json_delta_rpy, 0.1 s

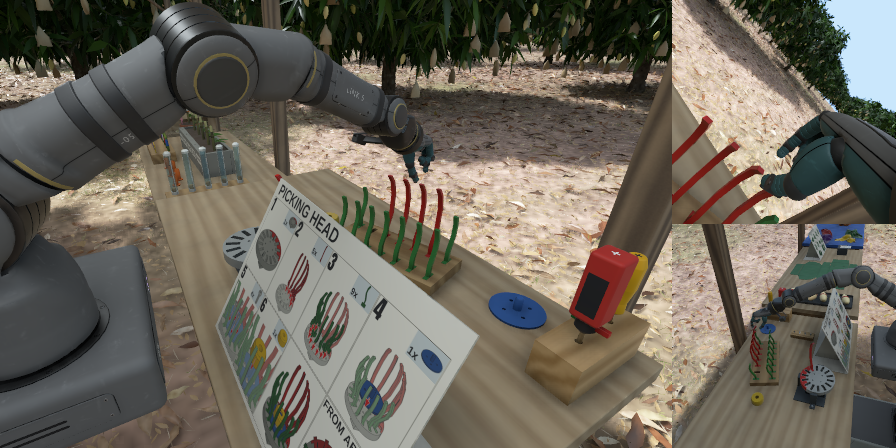R 729 121 218, 31 9 -95, 90 28 32, 14, tips 13 20 105, 12 58 106, 6 36 62. Base. Camera 209 -437 479, 43 78 -46, 87 -49 0

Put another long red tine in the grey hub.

{"arm": {"position": {"x": 0.4, "y": 0.4, "z": -1.4}}}
